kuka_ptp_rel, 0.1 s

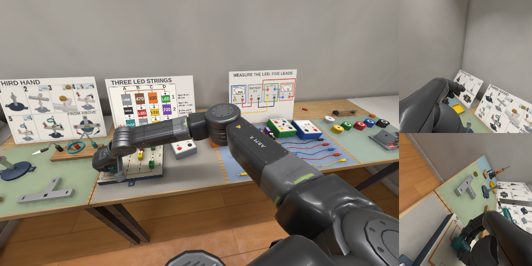R joints 86 7 -100 76 67 -38 -3, 543 126 47, 34 -5 -94, 22 98 3, 11, tips 14 34 123, 23 60 125, 6 59 125, -10 43 56, -22 42 51. L joints 62 75 -11 134 49 -95 99, 432 369 441, 77 -22 -60, -50 -79 -35, 96, tips 15 12 123, 21 -106 124, 4 -106 125, -13 -107 122, -28 -104 102. Torso joints 265. Base. Head -25 40. Camera 96 -35 560, 65 -33 -68, -43 -90 3

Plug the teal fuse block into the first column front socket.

R: PTP_REL {A1 0.09, A2 -0.03, A3 0.14, A4 -0.01, A5 0.12, A6 -0.14, A7 -0.08}
R: GRIP(0.0)
R: SET_thumb({thumb_x -3.9, thumb_y -23.9, thumb_z 16.0})
R: SET_index({index_x 2.0, index_y 13.2, index_z 7.1})
R: SET_middle({middle_x 0.0, middle_y 12.2, middle_z 8.1})
L: PTP_REL {A1 0.08, A2 -0.03, A3 -0.03, A4 0.08, A5 0.00, A6 -0.10, A7 0.03}
